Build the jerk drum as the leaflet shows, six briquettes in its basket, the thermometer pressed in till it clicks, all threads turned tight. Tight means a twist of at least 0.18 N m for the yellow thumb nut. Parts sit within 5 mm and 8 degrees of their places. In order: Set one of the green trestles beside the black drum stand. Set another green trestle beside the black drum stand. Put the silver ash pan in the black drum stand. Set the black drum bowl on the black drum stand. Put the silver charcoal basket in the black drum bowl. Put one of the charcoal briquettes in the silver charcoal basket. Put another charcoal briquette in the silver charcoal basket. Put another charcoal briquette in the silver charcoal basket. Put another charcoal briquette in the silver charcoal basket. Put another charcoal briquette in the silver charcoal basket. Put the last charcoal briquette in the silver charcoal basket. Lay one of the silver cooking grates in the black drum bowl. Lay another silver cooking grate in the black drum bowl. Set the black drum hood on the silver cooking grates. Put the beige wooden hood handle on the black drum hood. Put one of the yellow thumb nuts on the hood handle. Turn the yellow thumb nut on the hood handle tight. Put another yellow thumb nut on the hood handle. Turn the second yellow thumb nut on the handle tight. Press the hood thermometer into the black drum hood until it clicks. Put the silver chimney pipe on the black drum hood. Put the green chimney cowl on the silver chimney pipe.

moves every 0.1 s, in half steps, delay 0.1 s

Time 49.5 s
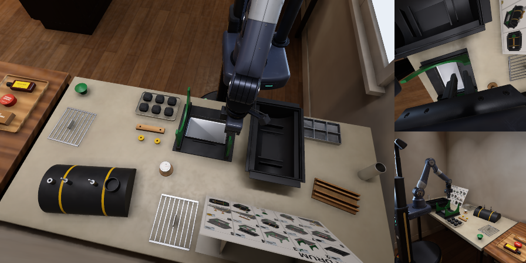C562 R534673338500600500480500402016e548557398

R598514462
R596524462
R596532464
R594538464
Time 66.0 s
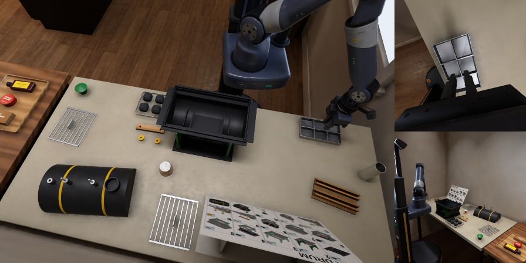C562 R637703363500600500479500402020e604572393

R498498500
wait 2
R502522504
R505546505500498500500
R505558505
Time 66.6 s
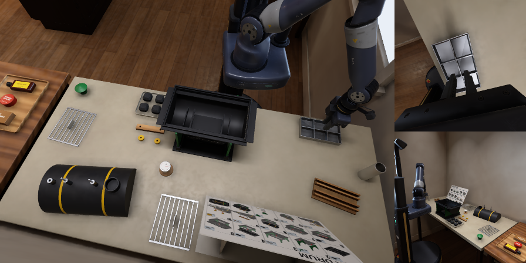C562 R637705363500600500478500402020e605573392

R500554504
R498536502
R498518500
R498506500
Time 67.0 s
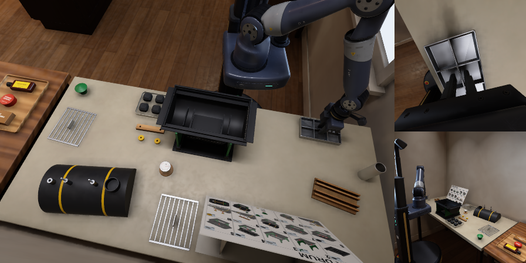C562 R638716364500600500479500402020e610581388

hold
hold
R498498500500500500480
hold
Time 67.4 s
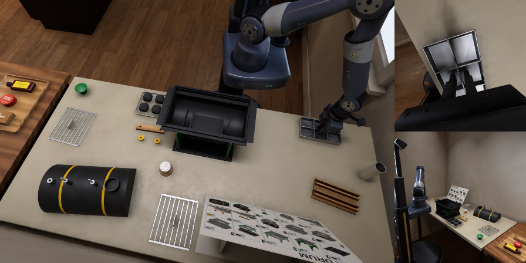C562 R638717364500600500479500402020e611582387

hold
hold
hold
hold
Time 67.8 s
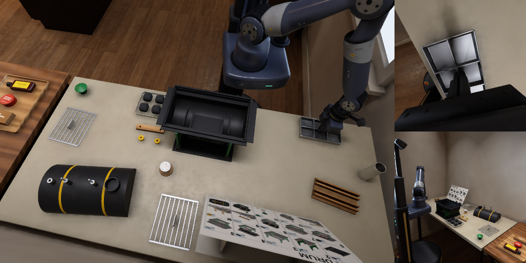C562 R638717364500600500479500402002e611582387

R498484502
R494460503
R478434501
R456416501
R436412502
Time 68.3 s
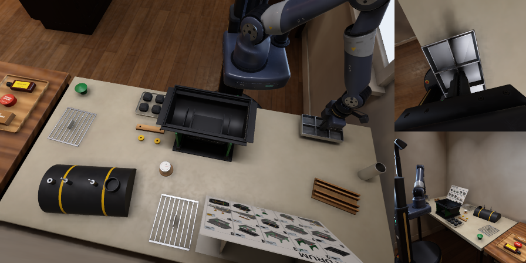C562 R636709364500600500479500402002e606576390

R422418504
R416424504
R416428504
R414430503
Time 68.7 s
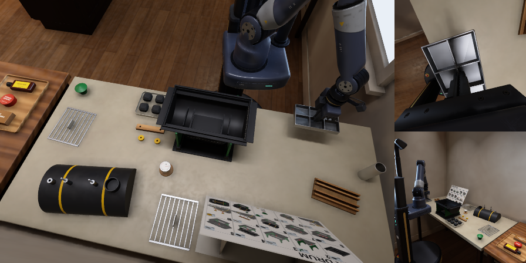C562 R620691364500600500479500402002e589561399

R410434503
R406438504500498500500
R404442504
R402448502
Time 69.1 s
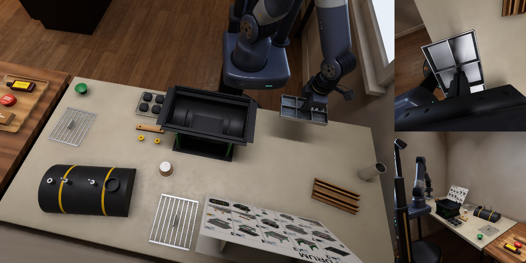C562 R600677365500600500480500402002e573553411

R396456503
R394464503
R391470501
R391480499
